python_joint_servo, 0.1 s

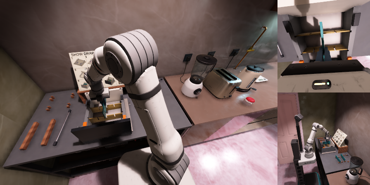R joints -34 23 108 0 49 35, 470 276 194, 0 0 -100, -1 -100 0, 5. Torso joints 566. Base. Camera 3 134 738, 68 -15 -71, -21 -98 0
arm.servo_j([-0.593, 0.393, 1.890, -0.002, 0.857, 0.603])
arm.gripper.move(0.005)
torso.move(0.566)
base.move(0.000, 0.000, 0.000)

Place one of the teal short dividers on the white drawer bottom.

arm.servo_j([-0.593, 0.411, 1.901, 0.006, 0.825, 0.590])
arm.gripper.move(0.000)
